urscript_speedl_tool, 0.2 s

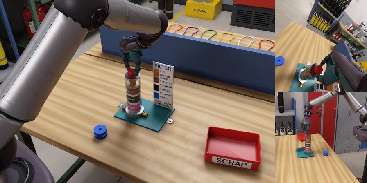R -46 553 898, 2 100 0, -64 1 77, 15, tips 14 26 124, 15 65 125, 7 45 62, -10 43 56, -22 41 51. Base. Camera 762, -3 59 81, 100 5 0

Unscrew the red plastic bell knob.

speedl(in_tool([0.001, 0.005, -0.001, 0.01, -0.01, -2.22]), a=5)
rq_move(254)
set_thumb([0.000, 0.000, 0.000])
set_index([0.000, 0.000, 0.000])
set_middle([0.000, 0.000, 0.000])
set_ring([0.000, 0.000, 0.000])
set_little([0.000, 0.000, 0.000])
set_base([0.000, 0.000, 0.00])
